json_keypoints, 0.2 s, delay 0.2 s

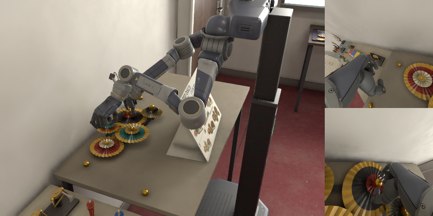R 540 117 850, 0 0 -100, 77 -64 0, 22, tips 16 21 106, 17 73 108, 7 43 74, -10 40 66, -22 39 59. L 443 481 1003, -1 0 -100, -54 -84 1, 19, tips 16 -23 107, 17 -71 108, 6 -43 74, -10 -40 66, -21 -39 59. Base. Camera -201 1402 1735, 34 -79 -50, -92 -40 0
{"right": {"points": [540.4, 117.5, 970.3, 523.9, 130.6, 850.4, 556.0, 104.1, 850.3], "thumb": [16.3, 21.5, 106.5], "index": [16.5, 73.0, 107.6], "middle": [6.5, 43.2, 74.0], "ring": [-9.7, 40.0, 65.8], "little": [-21.5, 39.4, 59.2]}, "left": {"points": [444.2, 481.0, 1123.2, 432.7, 464.4, 1003.3, 454.0, 497.3, 1003.1], "thumb": [16.2, -22.8, 106.6], "index": [16.7, -70.8, 108.2], "middle": [6.3, -43.1, 74.0], "ring": [-9.9, -40.3, 65.9], "little": [-21.5, -38.7, 59.5]}, "base": [0.0, 0.0, 0.000]}

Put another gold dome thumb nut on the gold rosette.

{"right": {"points": [546.9, 85.9, 1003.1, 530.9, 99.5, 883.1, 562.2, 71.8, 883.1], "thumb": [15.8, 21.3, 106.6], "index": [16.5, 72.7, 107.4], "middle": [6.5, 43.1, 74.1], "ring": [-9.8, 40.4, 65.3], "little": [-21.2, 39.3, 58.7]}, "left": {"thumb": [16.3, -22.8, 106.6], "index": [16.6, -71.5, 108.1], "middle": [6.3, -43.6, 73.4], "ring": [-9.9, -40.4, 65.8], "little": [-20.8, -38.9, 58.6]}, "base": [-0.1, 0.1, 0.000]}
